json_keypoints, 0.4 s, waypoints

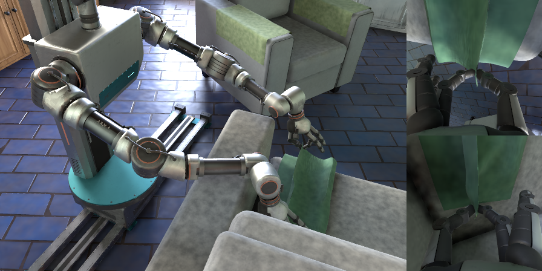R 820 -210 507, 30 1 -95, 95 1 30, 0, tips 0 -7 140, 23 87 141, 0 6 145, -23 87 141. L 817 229 506, 35 1 -94, -94 -2 -35, 0, tips 0 10 142, 23 -78 145, 0 -5 144, -23 -78 145. Base. Camera 843 -888 1476, -29 69 -66, 92 39 0
{"right": {"points": [784.1, -210.5, 621.4, 810.4, -209.8, 503.9, 829.5, -209.5, 509.9], "thumb": [0.0, -6.6, 140.2], "index": [23.0, 87.0, 141.3], "middle": [0.0, 5.8, 145.2], "ring": [-23.0, 87.0, 141.3]}, "left": {"points": [775.3, 228.2, 618.3, 807.7, 229.2, 502.3, 826.4, 229.6, 509.3], "thumb": [0.0, 10.1, 141.8], "index": [23.0, -77.9, 145.0], "middle": [0.0, -5.4, 143.8], "ring": [-23.0, -77.7, 145.0]}, "base": [0.0, 0.0, 0.000]}

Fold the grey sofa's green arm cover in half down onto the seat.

{"right": {"points": [768.4, -209.2, 601.4, 777.0, -208.7, 481.3, 796.8, -208.4, 484.4], "thumb": [0.0, -12.3, 142.7], "index": [23.0, 97.7, 133.1], "middle": [0.0, 6.1, 142.5], "ring": [-23.0, 97.7, 133.6]}, "left": {"points": [760.2, 228.3, 598.9, 776.8, 229.2, 479.6, 796.3, 229.6, 484.0], "thumb": [0.0, -0.3, 137.3], "index": [23.0, -80.0, 144.1], "middle": [0.0, 14.0, 132.9], "ring": [-23.0, -80.2, 144.0]}, "base": [0.0, 0.7, 0.000]}
